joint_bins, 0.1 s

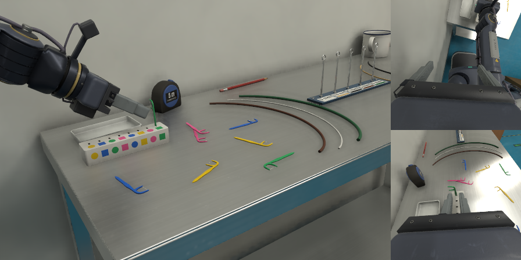R joints -70 81 -58 90 -19 7 80, 612 45 870, 81 -13 -58, -16 -99 0, 16. L joints 41 -27 48 98 -1 92 3, 289 195 1176, 17 0 -99, 0 -100 0, 110. Torso joints 465. Camera 289 -514 1089, 58 72 -39, 76 -65 -6

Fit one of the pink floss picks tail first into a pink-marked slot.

132 115 135 125 127 136 122 37 128 128 128 128 128 128 128 255 128
